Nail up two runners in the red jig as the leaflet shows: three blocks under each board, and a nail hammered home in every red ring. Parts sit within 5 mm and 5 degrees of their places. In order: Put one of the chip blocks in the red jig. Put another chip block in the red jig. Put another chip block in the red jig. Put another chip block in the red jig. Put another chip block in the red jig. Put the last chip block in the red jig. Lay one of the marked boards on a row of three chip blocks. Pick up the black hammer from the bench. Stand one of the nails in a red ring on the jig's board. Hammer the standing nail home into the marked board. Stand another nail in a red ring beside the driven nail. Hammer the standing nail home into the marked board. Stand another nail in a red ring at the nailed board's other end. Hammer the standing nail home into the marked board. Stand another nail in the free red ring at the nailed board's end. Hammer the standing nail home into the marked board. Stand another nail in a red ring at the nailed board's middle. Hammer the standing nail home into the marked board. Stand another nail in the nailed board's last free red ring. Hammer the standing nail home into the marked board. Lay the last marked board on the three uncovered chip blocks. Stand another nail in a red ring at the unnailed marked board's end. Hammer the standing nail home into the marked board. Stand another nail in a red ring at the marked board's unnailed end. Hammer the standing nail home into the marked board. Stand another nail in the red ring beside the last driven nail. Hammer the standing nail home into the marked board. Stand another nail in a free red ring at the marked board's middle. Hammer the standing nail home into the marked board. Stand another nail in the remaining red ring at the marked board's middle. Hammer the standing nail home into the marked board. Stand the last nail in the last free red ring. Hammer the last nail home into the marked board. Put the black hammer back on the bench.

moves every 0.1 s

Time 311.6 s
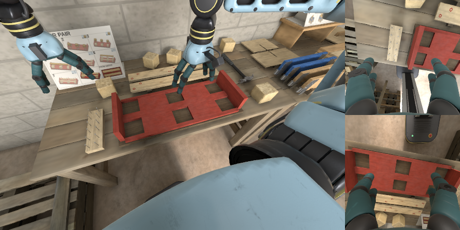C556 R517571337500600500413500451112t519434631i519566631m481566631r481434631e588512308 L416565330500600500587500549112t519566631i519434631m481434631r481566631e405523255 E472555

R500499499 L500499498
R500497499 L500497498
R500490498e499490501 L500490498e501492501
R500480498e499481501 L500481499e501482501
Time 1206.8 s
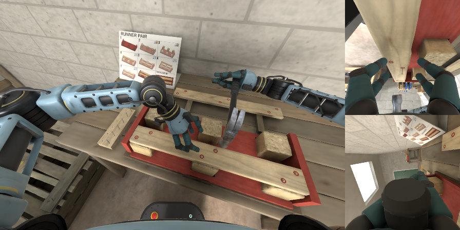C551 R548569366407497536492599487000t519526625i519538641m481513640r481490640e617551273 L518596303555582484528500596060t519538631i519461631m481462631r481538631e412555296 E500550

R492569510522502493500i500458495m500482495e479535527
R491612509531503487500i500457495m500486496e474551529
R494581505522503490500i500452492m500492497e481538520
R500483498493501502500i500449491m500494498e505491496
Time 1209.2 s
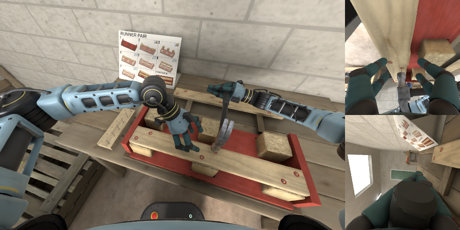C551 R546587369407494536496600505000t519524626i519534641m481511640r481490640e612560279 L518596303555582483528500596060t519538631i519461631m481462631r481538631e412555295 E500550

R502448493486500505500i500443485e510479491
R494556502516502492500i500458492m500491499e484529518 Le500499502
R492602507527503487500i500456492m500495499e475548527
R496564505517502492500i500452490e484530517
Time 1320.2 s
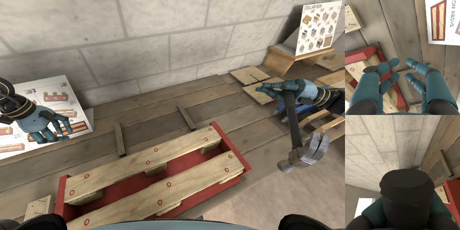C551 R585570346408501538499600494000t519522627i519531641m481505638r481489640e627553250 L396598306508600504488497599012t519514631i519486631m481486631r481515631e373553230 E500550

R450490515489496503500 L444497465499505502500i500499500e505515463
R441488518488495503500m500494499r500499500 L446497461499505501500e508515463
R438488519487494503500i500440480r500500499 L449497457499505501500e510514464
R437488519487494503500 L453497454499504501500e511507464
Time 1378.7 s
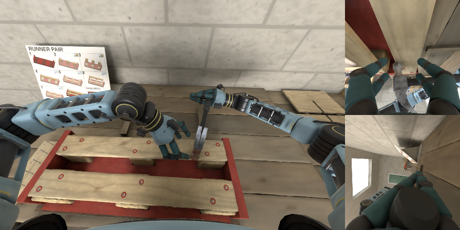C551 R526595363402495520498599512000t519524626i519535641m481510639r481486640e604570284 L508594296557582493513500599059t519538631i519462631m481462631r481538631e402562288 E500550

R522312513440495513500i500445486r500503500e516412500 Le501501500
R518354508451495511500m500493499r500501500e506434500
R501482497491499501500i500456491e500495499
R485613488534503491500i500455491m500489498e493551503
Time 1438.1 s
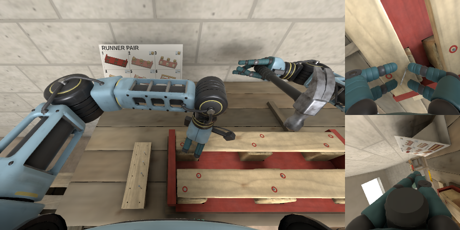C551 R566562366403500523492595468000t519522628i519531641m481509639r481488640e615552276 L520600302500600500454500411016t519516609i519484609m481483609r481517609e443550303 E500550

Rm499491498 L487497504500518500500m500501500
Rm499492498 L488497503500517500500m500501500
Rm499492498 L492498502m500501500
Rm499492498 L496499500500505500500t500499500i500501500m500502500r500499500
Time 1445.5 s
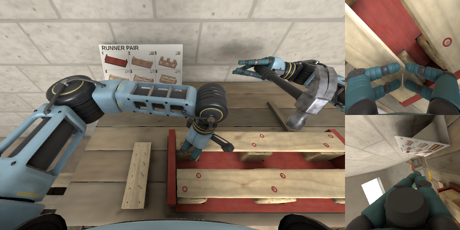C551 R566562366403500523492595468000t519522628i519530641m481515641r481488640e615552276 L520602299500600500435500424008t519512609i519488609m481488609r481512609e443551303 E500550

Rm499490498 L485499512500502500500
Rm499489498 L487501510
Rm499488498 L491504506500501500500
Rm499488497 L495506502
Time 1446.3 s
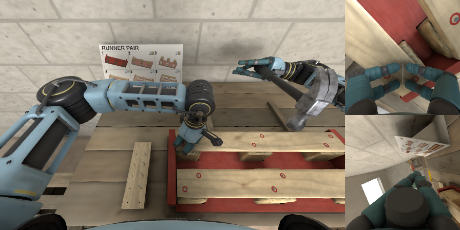C551 R567562366403500523492595469000t519522628i519530641m481510639r481488640e615552276 L515604303500600500433500426007t519512609i519488609m481488609r481512609e439552303 E500550

Rm499488497 L499501499
Rm499489497 Lt500495500i500505500m500505500r500495500
Rm499490497 Lt500498500i500501500m500501500r500499500
Rm499491498 Lt500495496i500508494m500508494r500492494
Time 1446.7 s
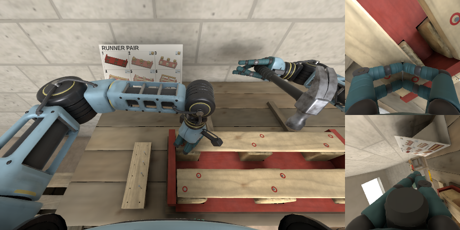C551 R566562366403500523492595469000t519522628i519530641m481507639r481488640e615552277 L515604303500600500433500426000t519506609i519494609m481493609r481507609e439552303 E500550

Rm499491498 Lt500495496i500509494m500509494r500491494
Rm499491498 Lt500498499i500505498m500506497r500494497
Rm499490497 Lt500500501i500501500m500501500r500499500
Rm499489497
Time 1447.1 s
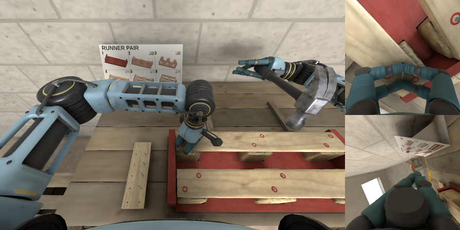C551 R566562366403500523492595468000t519522628i519530641m481510640r481488640e615552276 L515604303500600500433500426000t519505607i519496607m481496608r481505608e439552303 E500550

Rm499490497
Rm499490497
Rm499490497
Rm499489497 L499500498
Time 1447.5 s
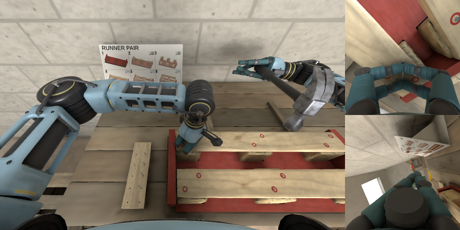C551 R566562366403500523492595468000t519522628i519530641m481507638r481488640e615552276 L515604303500600500433500426000t519505607i519496607m481496608r481505608e439552303 E500550

Rm499490498 L499499498
Rm499491498 L499498498
Rm499492498 L499496499
Rm499494499 L499495499m500502498r500498498
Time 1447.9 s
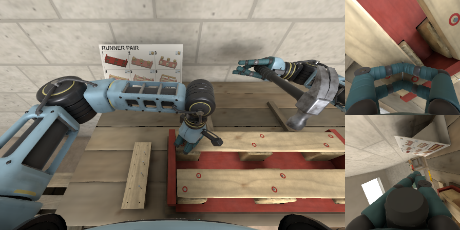C551 R566562366403500523492595468000t519522628i519530641m481508639r481488640e615552276 L515603303500600500433500426000t519505608i519495608m481496608r481505608e439551303 E500550

Rm499494499 L499494499
Rm499493499
Rm499490498 Li500501500
Rm499488497
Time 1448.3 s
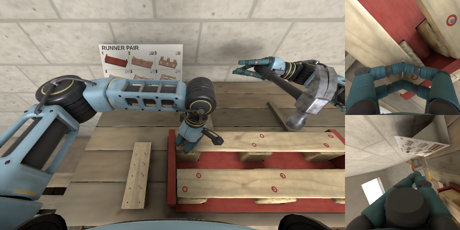C551 R566562366403500523492595468000t519522628i519530641m481515641r481488640e615552276 L515602303500600500433500426000t519505608i519496608m481496607r481505608e439551303 E500550

Rm499487497
Rm499487497
Rm499489498
Rm499490498
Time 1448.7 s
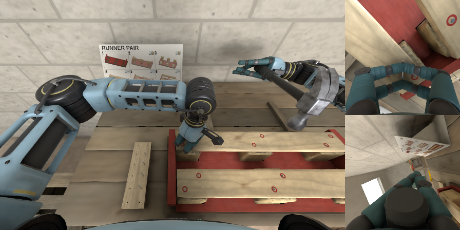C551 R566562366403500523492595469000t519522628i519530641m481511640r481488640e615552276 L515602303500600500433500426000t519505608i519496608m481496607r481505608e439551303 E500550

Rm499490498
Rm499489497
Rm499487497
Rm499487497
Rm499487497 L499499499500498500500
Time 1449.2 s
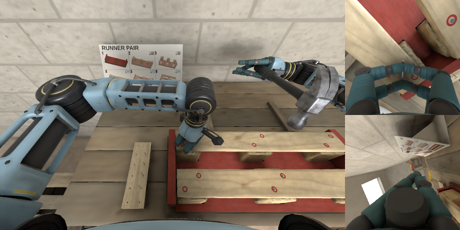C551 R566562366403500523492595468000t519522628i519530641m481512640r481488640e615552276 L515602303500600500433500426000t519505608i519496608m481495607r481505608e439551303 E500550

Rm499488497 L499499499500495500500
Rm499489497 L500499500500490500500
Rm499490497 L501500501500485500500
Rm499490497 L501500501500481500500
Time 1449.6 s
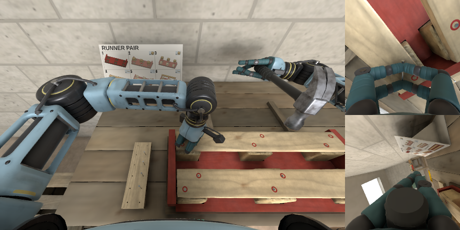C551 R566562366403500523492595468000t519522628i519530641m481509639r481488640e615552276 L516602304500600500441500419000t519505608i519496608m481495607r481505607e439551303 E500550

Rm499490497 L501500501500479500500
Rm499492498 L501499501500479500500
Rm499493499 L501499501500479500500
Rm499494499 L501499501501479500500
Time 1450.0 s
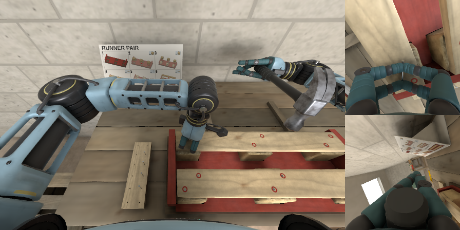C551 R566562366403500523492595469000t519522628i519530641m481509639r481488640e615552276 L517602305500600499463499407000t519505608i519496608m481495608r481505607e440551303 E500550

Rm499492498 L501500501501479500500
Rm499490498 L501500501501480500500
Rm499491498 L501501501500482499500
Rm499490498 L501502500500488499500
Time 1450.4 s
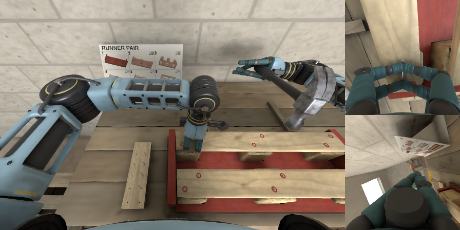C551 R566562366403500523492595469000t519522628i519530641m481513640r481488640e615552276 L517602305500600500487500401000t519505608i519496608m481495608r481505608e441551303 E500550

Rm499490498 L500505500
Rm499490498 L499504499500498500500m500501499r500499499
Rm499489498 Lt500501500i500499500m500499500r500501500
Rm499488497 Lt500503500i500497500m500497500r500503500
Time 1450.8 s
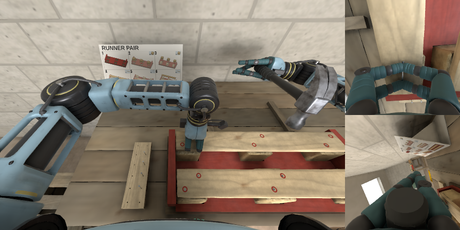C551 R566562366403500523492595468000t519521628i519530641m481515641r481488640e615552276 L518604306500600500493500400000t519505608i519496608m481495607r481505607e441551303 E500550

Rm499488497 L499501499t500505500i500495500m500495500r500505500
Rm499488497 Lt500506501i500493501m500494501r500506501
Rm499487496
Rm499487496 Lt500503501i500495501
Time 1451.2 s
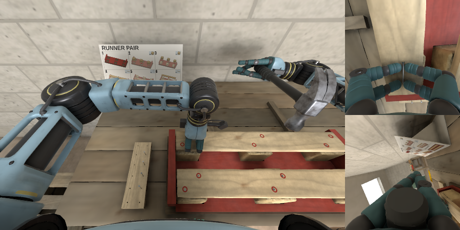C551 R566562366403500523492595469000t519522628i519530641m481509639r481488640e615552276 L518604306500600500493500400005t519511608i519490608m481490608r481510608e441552303 E500550

Rm499487496 Lt500503501i500496501m500497501r500503501
Rm499489497 L499498499
Rm499490497 L500496499t500502501i500497501m500497501
Rm499491498 L504495498t500501501i500499501m500498501
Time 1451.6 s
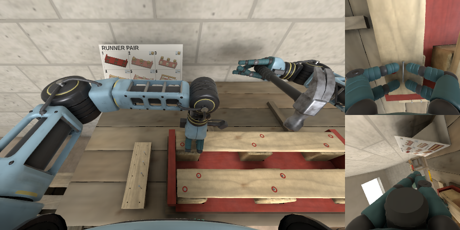C551 R566562366403500523492595468000t519522628i519530641m481505638r481488640e615552276 L518603306500600500493500400011t519513609i519486609m481487609r481513609e441551303 E500550

Rm499491498 L508496497t500500501i500501500m500500501
Rm499491498 L512498497t500499500m500501500
Rm499491498 L514499497i500501500r500499500
Rm499492498 L514500498
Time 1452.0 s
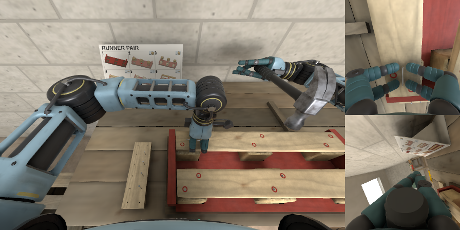C551 R566562366403500523492595468000t519522628i519530641m481509639r481488640e615552276 L522603305500600500493499400010t519513609i519487609m481487609r481513609e445551303 E500550

Rm499493498 L514500497
Rm499492498 L510501498
Rm499492498 L506503498
Rm499491498 L501504499
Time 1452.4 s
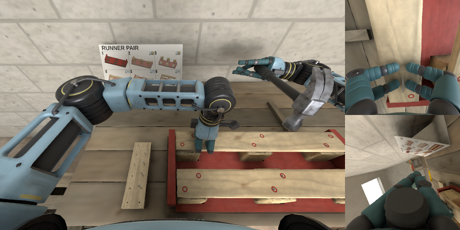C551 R566562366403500523492595468000t519522628i519530641m481510639r481488640e615552276 L526603305500600500493499400009t519513609i519487609m481487609r481512609e449551303 E500550

Rm499490498
Rm499490498
Rm499491498
Rm499490498
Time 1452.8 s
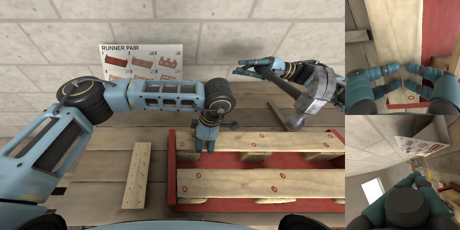C551 R566562366403500523492595468000t519522628i519530641m481512640r481488640e615552277 L526604305500600500493500400009t519513609i519487609m481488609r481512609e449551303 E500550

Rm499489498
Rm499489498 Lr500501501
Rm499487497
Rm499486497
Rm499486497 L499502498t500498501i500502501m500502501r500498501
Rm499487497 Lt500495500i500505500m500505500r500495500
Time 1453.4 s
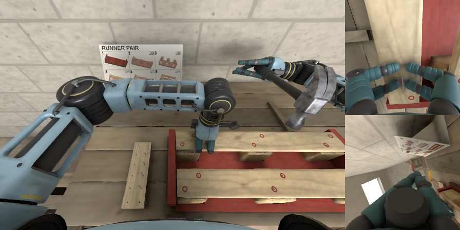C551 R566562366403500523492595468000t519521628i519530641m481513640r481488640e615552277 L526604305500600500493500400008t519512609i519488609m481488609r481512609e449551303 E500550

Rm499486497
Rm499486496 Lt500495500i500505500m500505500r500495500
Rm499486496 Lt500496501i500504501m500504501r500496501
Rm499487496 L498501499t500499500i500501500m500501500r500499500
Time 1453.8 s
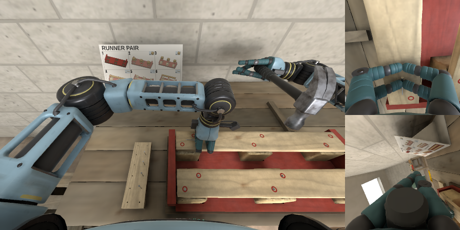C551 R566562366403500523492595468000t519522628i519530641m481509639r481488640e615552277 L526604305500600500493500400000t519506609i519493609m481494609r481506609e449551303 E500550

Rm499489497 Lt500497498i500505497m500505497r500495497
Rm499489497 Lt500498498i500504497m500503497r500497497
Rm499490497 Lm500503498r500497498
Rm499490497
